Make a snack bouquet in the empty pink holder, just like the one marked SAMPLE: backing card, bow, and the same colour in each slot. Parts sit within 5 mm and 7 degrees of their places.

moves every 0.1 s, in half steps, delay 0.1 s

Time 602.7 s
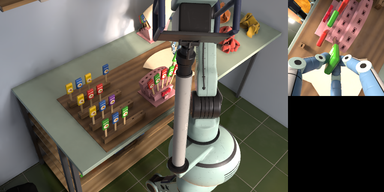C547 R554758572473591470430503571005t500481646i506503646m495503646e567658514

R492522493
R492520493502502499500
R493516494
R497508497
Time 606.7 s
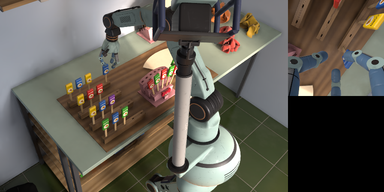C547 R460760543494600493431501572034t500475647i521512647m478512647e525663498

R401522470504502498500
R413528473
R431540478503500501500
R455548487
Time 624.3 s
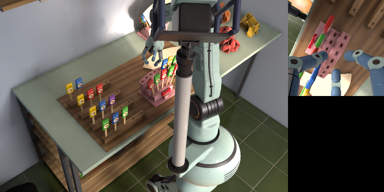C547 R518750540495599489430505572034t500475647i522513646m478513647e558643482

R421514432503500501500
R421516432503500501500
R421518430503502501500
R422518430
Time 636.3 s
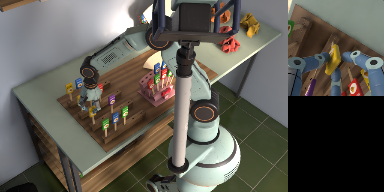C547 R449774480496600496431500573024t500480647i518510646m482510646e520658475

R500500500t500499500i496498500m504498500
Ri496498500m504498500
Ri496498500m504498500
Ri496498500m504497500
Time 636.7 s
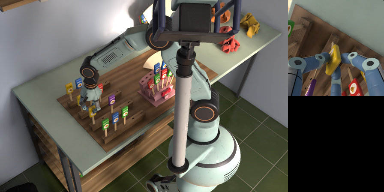C547 R449774480496600496431500573019t500479647i514508646m486508646e520658475

Ri496498500m504497500
Ri496498500m504497500
R500496500i496497500m504497500
R500480500i496497500m505497500
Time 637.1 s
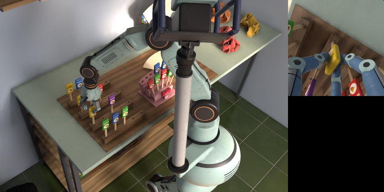C547 R449774480496600496431500573012t500479647i509506647m491505647e520657475

R503460501i496497500m505497500
R518444505t500502499i499499499m502499499
R536436512t500508497i492496495m507496495
R562446527501500497500t500514494i486492490m514492490
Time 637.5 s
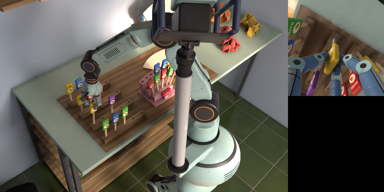C547 R453763481496600496431500573008t500479647i507504647m493504647e528652474

R583460539502500495500t500516492i482489486m518489486
R590472550504500494500t500515493i482490487m517489487
R591476556505500491500i483490488m518489487
R586478560506500489500
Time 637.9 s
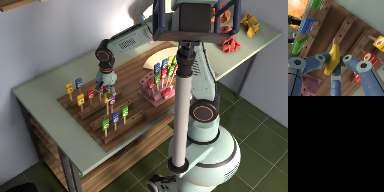C547 R469756490499600498431500573006t500481646i506504645m495503646e539647474

R584478565508500488500
R579480570509500490500
R578482572507500490500
R577482575506500489500
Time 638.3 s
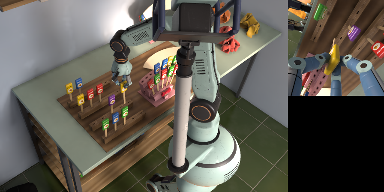C547 R489751506506600503431502573006t500481646i506504645m495503646e553643474

R574484578506498489500
R573488579507498490500
R571490580507500490500
R567494577507500490500
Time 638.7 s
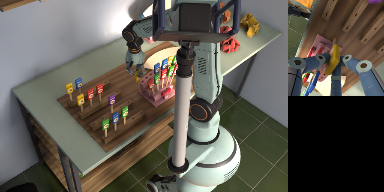C547 R505748523512599506431504572006t500481646i506504645m495503646e557642474

R563498573506500493500
R549506555
R532510536
R516510517
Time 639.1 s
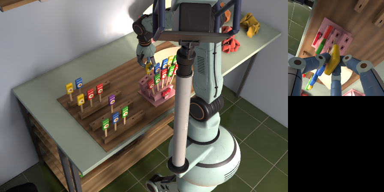C547 R515749534514599508431504572006t500481646i506504645m495503646e558642475

R505506506
R501502502
hold
hold
R502504504
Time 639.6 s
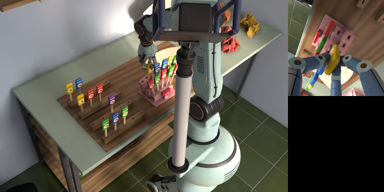C547 R516750536515598509431504572006t500481646i506504645m495503646e557642476

R505508506
R505508506
R502504505
R502506504
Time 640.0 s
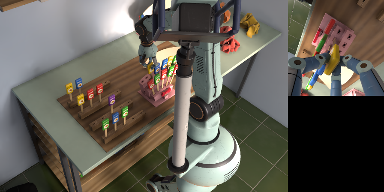C547 R517751537515598509431504572006t500481646i506504645m495503646e557642477

R503510501
R503516501
R503520501502500499500
R503524501
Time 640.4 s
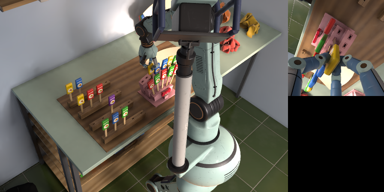C547 R517754537515598509431504572006t500481646i506504645m495503646e556643478

R503524501502502499500
R503522503
R503518501
R500510500502500499500
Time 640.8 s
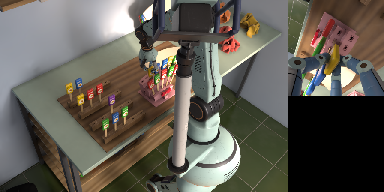C547 R518759538516598510432504573006t500481646i506504645m495503646e554644480

R500504500
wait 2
Rt500513494i486491490m515491489
R500502500t500506497i497498496m503498496
Rt500497500i511506500m489506500
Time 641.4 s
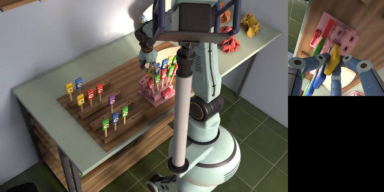C547 R518759538516598511432503573006t500481646i506504645m495504646e554644480

Rt500494501i516509501m484509501
Rt500493501i517509502m482509502
Rt500496501i510505502m489505502
Rt500499500i503502501m496502500
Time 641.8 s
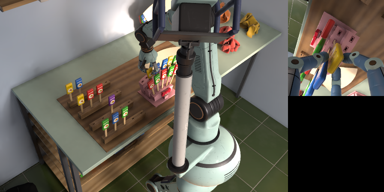C547 R518760538516598511432503573033t500475647i521512646m479512646e554644480

hold
R500498500i499499500m501500500
hold
R497492499
R497480497
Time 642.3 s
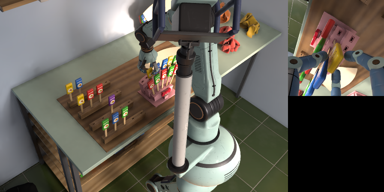C547 R518759537516598511432503573035t500475647i522513647m478513647e554644480

R491468489
R484460474
R472468453497500503500
R462488429494500507500
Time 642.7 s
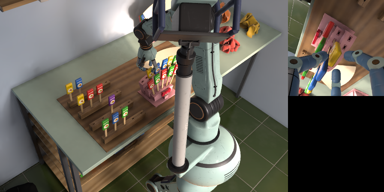C547 R515752534516598511432503573035t500475647i522512647m478513647e557642475

R455506415493500508500
R454512411491500510500
R454516411490500513500
R453520409490500513500
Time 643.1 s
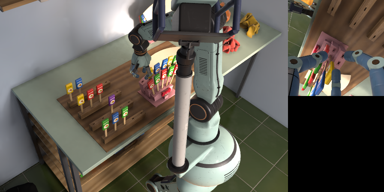C547 R505753515509599506431502573034t500475647i522512647m478513647e560641471

R456522410490500513500
R453524409490498511500
R454526411490500511500
R455532415490500511500
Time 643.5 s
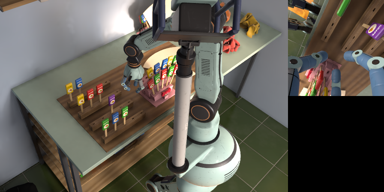C547 R495758496502600501431501572034t500475647i521512647m478513647e558641471

R462542425493500510500
R471554445496500506500
R483558466
R492552488
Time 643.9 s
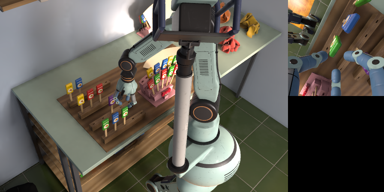C547 R488767482497600497431500572034t500475647i521512647m478513647e550643472

R499536498
R500516500
R500504500
hold
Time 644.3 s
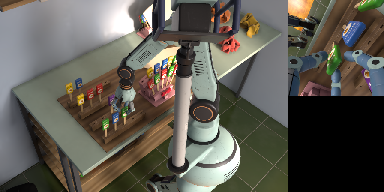C547 R488773481496600497431500572034t500475647i521512647m478513647e546644473

hold
R497500503t500505500i495497500m505497500
R495500504
Rt500505500m505497500
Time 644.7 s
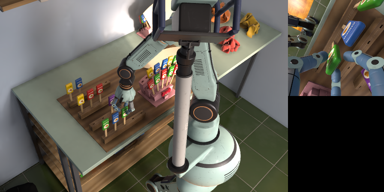C547 R487774481496600497431500572027t500478647i518511647m481511647e545644473

R498500501t500505500i495497500m505497500
Rt500505500i495497500m505497500
Rt500500499i495497500m505497500
Rt500499500i495497500m505497500
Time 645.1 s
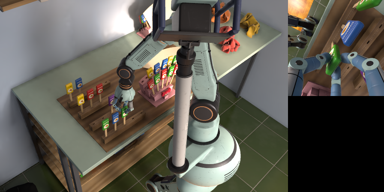C547 R487774481496600497431500572017t500481647i513508647m487508647e545644473

Ri495497500m505497500
Ri495497500m505497500
Ri494497499m505497499
R500496500i494496499m506496499
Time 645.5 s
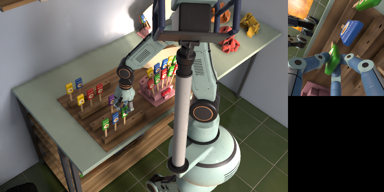C547 R487774481496600497431500572011t500479647i509505648m492505647e545644473

R500480500t500505498i495497497m505497497
R501462502t500512495i490493493m510493493
R507444510t500517492i484490488m516490488
R513432525501500497500t500517492i483489487m517489487
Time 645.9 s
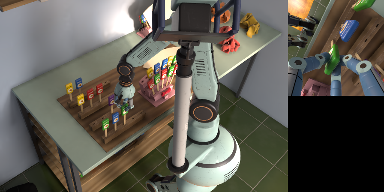C547 R488766482496600497431500573006t500481647i506504646m494504646e551642472

R524438553505500491500t500517492
R532454576511500484500m516489488
R534468590515500480500
R534476595518500477500i484489488
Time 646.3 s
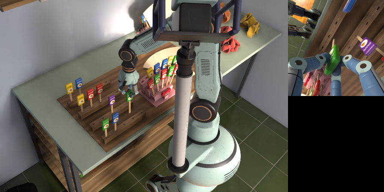C547 R494755497505600503431501572006t500481647i506504646m494504646e557641471

R534482596519500474500
R535488594519500474500
R536494589517500479500
R534500581514500483500
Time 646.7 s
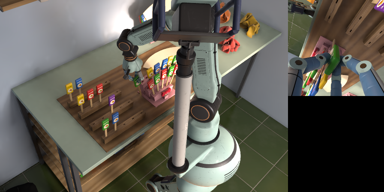C547 R502752517521597515432504573006t500481647i506504646m494504646e553643475

R529506559510500489500
R522512539
R511510519
R503506507
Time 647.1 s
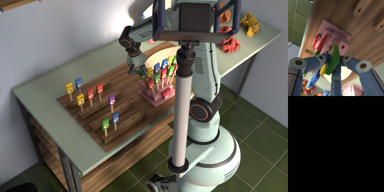C547 R507753527526595518432504573006t500481647i506504646m494504646e551644477

Ri485488489m515488489
hold
hold
R501504502
R502508504
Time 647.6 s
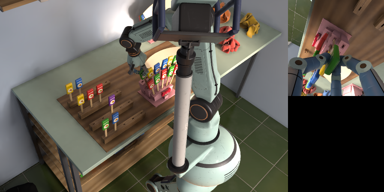C547 R507754527526595519432504573006t500481647i506504646m494504646e551644477

R502510504
R503512503
R504516505
R507520506
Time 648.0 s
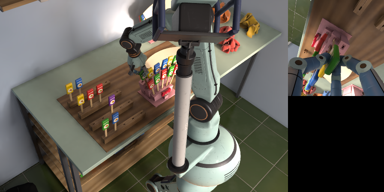C547 R507756528526595519432504573006t500481647i506504646m494504646e550644478

R507522506
R506522504501500502500
R506520504
R506516504
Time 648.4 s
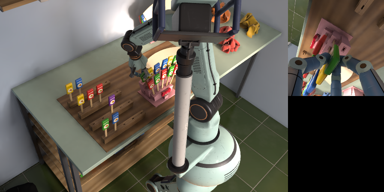C547 R509761529525595519432504573006t500481647i506504646m494504646e548645480

R503510503i486487489m514488489
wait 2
Rt500509496i493493495m507494495
Rt500501500i499500500m500500501
Rt500498500i502501500m498501500
Rt500496500i504502500m496502500
